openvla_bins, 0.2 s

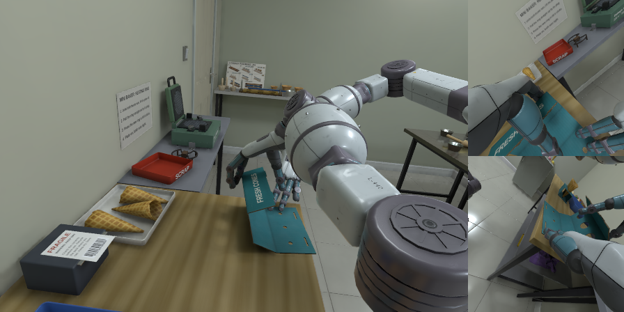R 163 138 998, -27 84 46, -30 38 -87, 36, tips 72 128 92, 38 177 119, 6 190 125. L 70 79 809, 0 94 35, 97 8 -21, 119, tips 21 13 152, 30 -127 155, 6 -130 154. Base. Camera 494, 7 -92 -39

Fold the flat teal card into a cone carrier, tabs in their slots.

128 128 128 128 128 128 43 128 128 128 128 128 128 128 128 128 149 120 123 123 139 132 255 128 128 128 129 127 128 128 128 128 128 128 128
